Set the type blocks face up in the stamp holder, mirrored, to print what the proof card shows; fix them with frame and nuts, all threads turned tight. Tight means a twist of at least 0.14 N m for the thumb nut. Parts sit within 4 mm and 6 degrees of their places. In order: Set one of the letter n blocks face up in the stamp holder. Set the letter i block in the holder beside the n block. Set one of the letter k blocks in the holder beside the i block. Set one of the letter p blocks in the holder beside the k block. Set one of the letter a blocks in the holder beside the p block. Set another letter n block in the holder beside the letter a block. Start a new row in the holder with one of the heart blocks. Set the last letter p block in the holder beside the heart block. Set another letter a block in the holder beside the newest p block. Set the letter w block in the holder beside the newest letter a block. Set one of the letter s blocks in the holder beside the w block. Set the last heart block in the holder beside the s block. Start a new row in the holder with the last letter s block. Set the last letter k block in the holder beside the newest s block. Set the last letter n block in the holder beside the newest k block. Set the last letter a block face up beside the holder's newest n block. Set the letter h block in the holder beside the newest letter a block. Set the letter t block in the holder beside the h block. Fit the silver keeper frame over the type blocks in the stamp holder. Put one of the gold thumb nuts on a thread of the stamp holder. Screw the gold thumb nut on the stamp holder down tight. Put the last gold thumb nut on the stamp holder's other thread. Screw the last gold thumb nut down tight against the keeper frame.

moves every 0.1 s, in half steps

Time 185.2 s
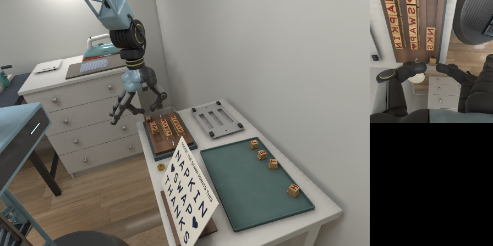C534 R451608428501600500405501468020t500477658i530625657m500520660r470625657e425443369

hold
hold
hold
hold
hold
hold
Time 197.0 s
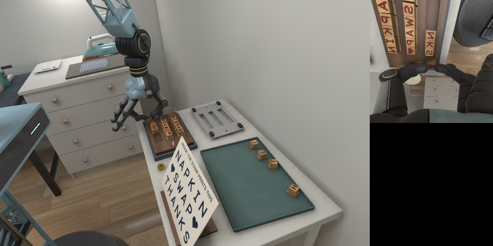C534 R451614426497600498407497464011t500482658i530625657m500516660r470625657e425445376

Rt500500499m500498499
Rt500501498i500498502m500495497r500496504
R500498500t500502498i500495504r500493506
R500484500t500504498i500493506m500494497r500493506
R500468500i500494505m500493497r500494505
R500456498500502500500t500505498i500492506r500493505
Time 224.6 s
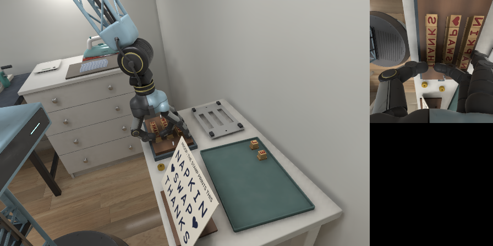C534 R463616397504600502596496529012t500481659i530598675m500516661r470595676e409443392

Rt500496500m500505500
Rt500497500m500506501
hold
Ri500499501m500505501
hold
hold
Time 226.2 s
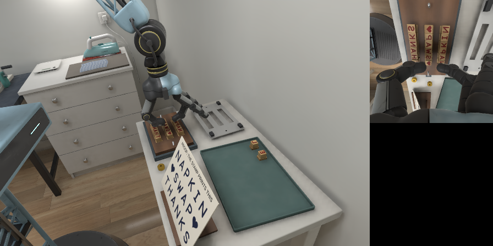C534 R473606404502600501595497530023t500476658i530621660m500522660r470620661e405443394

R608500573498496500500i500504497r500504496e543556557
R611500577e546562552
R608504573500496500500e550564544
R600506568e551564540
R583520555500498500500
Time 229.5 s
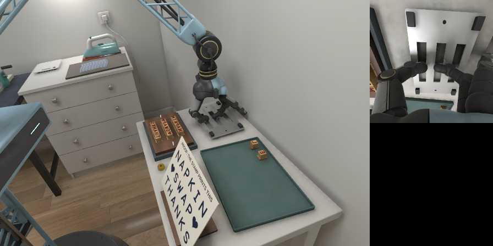C534 R510623427501600499595499531013t500479658i530617663m500515660r470621660e429473413

Rt500516492i500494504m500477486r500492506
Ri500495503m500477485r500492506
Ri500496503r500492505
Ri500492505m500476485r500492505
Ri500493504r500492505
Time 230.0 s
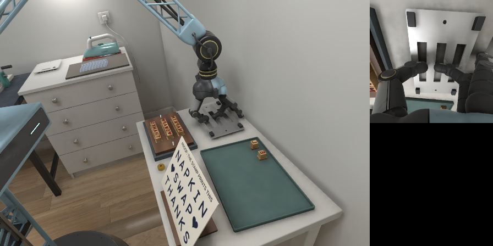C534 R510623427501600499595499531013t500480658i530609669m500516661r470608669e429473413

R500500500i500497502r500492505
R500490498i500495503m500476484r500492505
R500476498i500495503r500492504
R500450500i500497501r500492504e478476498
R498432498i500498501r500494503
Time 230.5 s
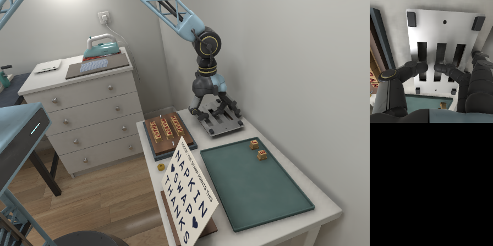C534 R510618427501600499595499531012t500480659i530602673m500516661r470598675e426470412

R486434495i500498501
R469450489i500496502r500498501
R438474477500500498500
R411488467
R386496459500500498500i500498501e438442475
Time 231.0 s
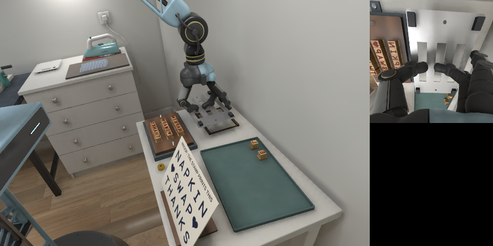C534 R501608424502600500595498531012t500480659i530599675m500516661r470595676e416458407

R380498456502500498500e435442471
R374500456
R378498456500500498500
R397500462
R419502471500500500500
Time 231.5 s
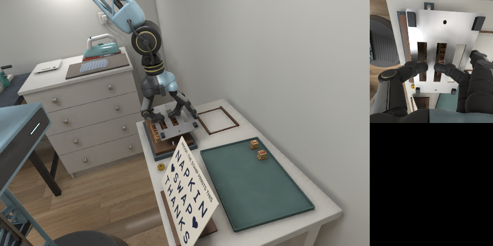C534 R468608412505600501595495531012t500480659i530598676m500516661r470595676e401444399

R454508482
R479512492
R494514498
R498512500
R500512500
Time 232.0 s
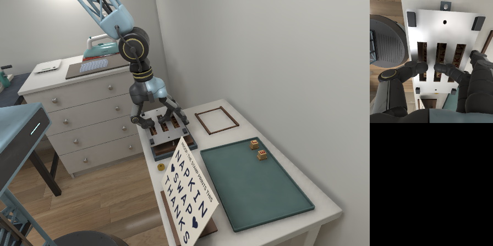C534 R462611410505600501595495531012t500480659i530598676m500516661r470595676e400443397

R502514500
R502516500
R500512500
R498508500
R500504500
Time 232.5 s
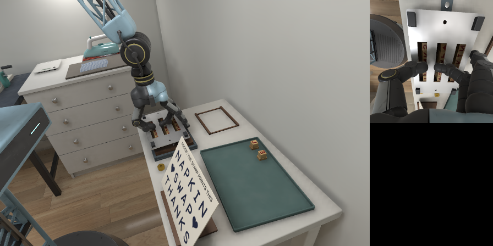C534 R462614410505600501595495531012t500480658i530598676m500516661r470595676e403444398

hold
hold
R500498500
hold
R500500500
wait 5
Rt500514492i500499500
Rt500507496m500488493
Rt500499500i500501500m500499500r500500501
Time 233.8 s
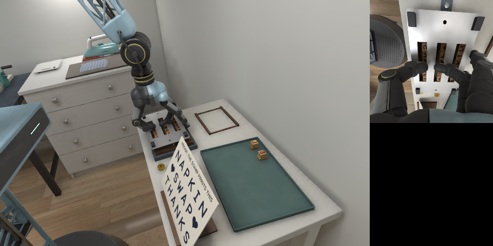C534 R462614410505600501595495531012t500480658i530596676m500516661r470595676e403444398

Ri500501500m500501500r500501500
Rt500499500r500499500
Rt500498500m500502500r500499500
Rt500497500m500503500
Rt500493500i500503498m500506500r500504498
Ri500514491m500505499r500516491
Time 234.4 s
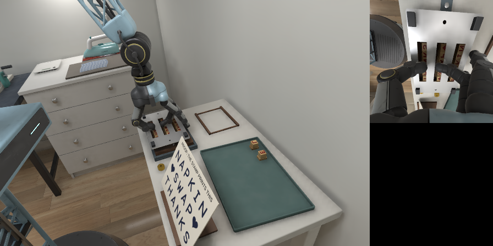C534 R462614410505600501595495531016t500479658i530598676m500518661r470595676e403444398

Ri500520487m500503499r500519489
Rr500518488
R500498500i500513491r500515489
R500494498i500509493
R500484498r500507495
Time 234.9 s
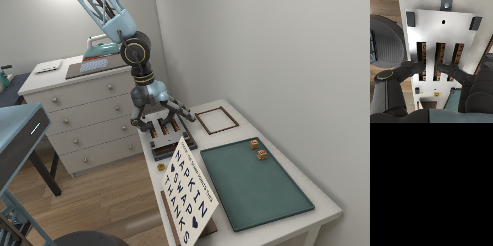C534 R462614410505600501595495531025t500473658i530622659m500522660r470621660e402444398

R500468498t500502500i500502498
R510452503498500500500t500503500i500502498r500501499
R525440510496500502500r500501499
R529450510496500504500i500504497
R516476505r500503497
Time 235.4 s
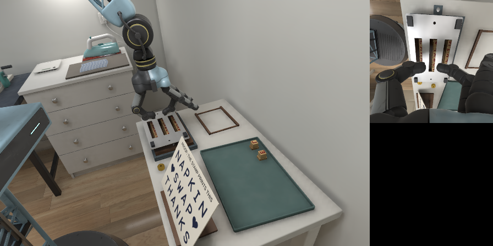C534 R466602411503600500595497531023t500476658i530623659m500522660r470623659e396440396

R504496500i500502498
hold
hold
Rt500497504i500497503m500503504r500501499
Rt500482515i500489509m500519514r500494505
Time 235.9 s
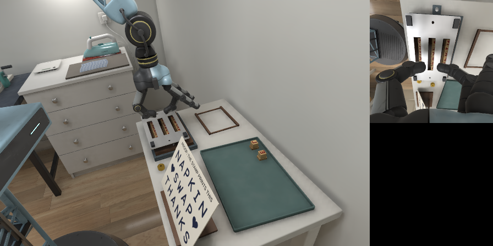C534 R466602411503600499595498531027t500474660i530624658m500524663r470622660e396440396

Rt500457521i500479515m500544520r500482513
Rt500442514i500472517m500558513r500473516
Rt500449503i500477512m500543504r500478511
Rt500471498i500485507
Rt500485496m500511497r500495501
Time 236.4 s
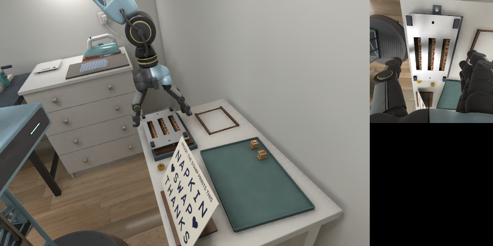C534 R466602411503600499595498531150t500411677i530592677m500584679r470592678e396440396

Rt500494498m500507498
Rt500497499i500498501m500503499
R500514500t500502500i500495501m500496500r500496501
R498534500t500505500i500494500m500495500r500494500
R498546500m500495500
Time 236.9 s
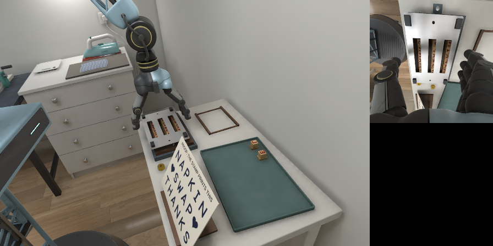C534 R466605411503600499595498531151t500411676i530586679m500585678r470587678e398442397

R500544500502500500500t500504500i500496500r500496500
R500534500t500501500i500499500r500499500
R500524500t500507502i500496501m500496501r500496501
R500512500t500501500i500499500m500500499r500499500
Rt500503501i500498501m500498501r500498501
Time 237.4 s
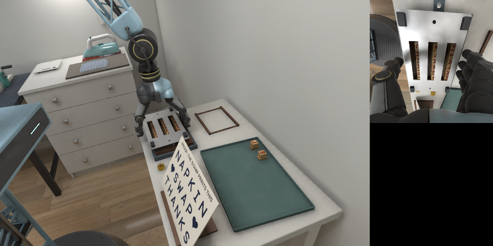C534 R466613411503600500595497531141t500417677i530582679m500581678r470582679e404446400

Rt500507502i500496501m500496501r500496501
Rt500498499i500501500m500501500r500501500
Rt500500498i500499499m500498499r500499499
Rt500502498i500496499m500495499r500496499
Rt500507499i500492499m500491499r500492499
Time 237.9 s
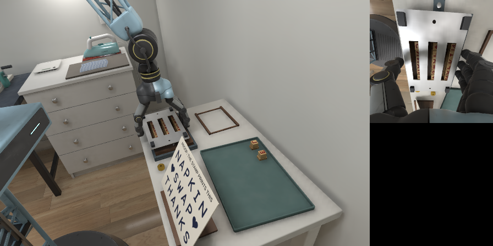C534 R466613411503600500595497531133t500420676i530577678m500576678r470577678e404446399

Rt500509500i500496500m500496500r500496500
Rt500502500i500496500m500501500r500496500
Rt500501501m500496501
Rt500511502i500492501m500489501r500492501
Rt500523503i500488502m500485502r500488502
R500498500t500525503i500488502r500488502
R500492500t500526502i500487501m500485501r500487501
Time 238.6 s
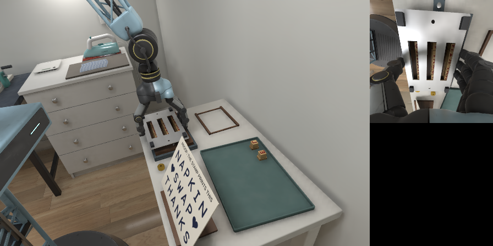C534 R466613411503600500595497531125t500424677i530572679m500572678r470572679e404445399

R506492500t500524502m500486501r500488501
R516494499t500522502i500488501m500487501e499506508
R518498501t500520502i500490501m500488501r500490501e501508512
R510500501498498500500t500518502i500491501m500489501r500491501e500504506
R500498500t500516502i500492501m500490501r500492501
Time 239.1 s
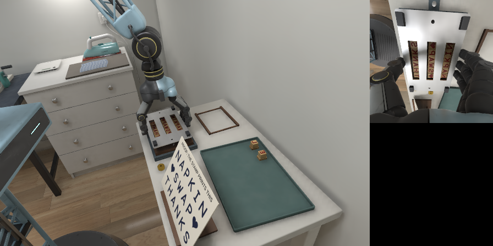C534 R469612411503600500595497531125t500424677i530571678m500571678r470571678e404446401

Rt500515502i500493501m500491501r500493501
Rt500514502
Rm500492501r500494501
Rt500513502i500494501
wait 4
R502498500
R504500502502502500500
R504504502
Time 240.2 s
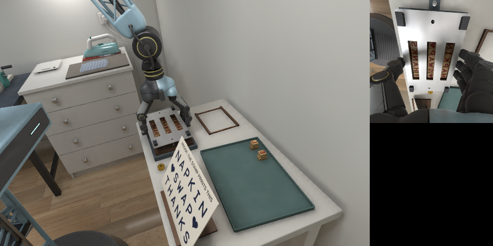C534 R469612411503600500595497532125t500423677i530572678m500571678r470572679e404446400

R502506500
R502506500
R500506500
R500508500
R500510500
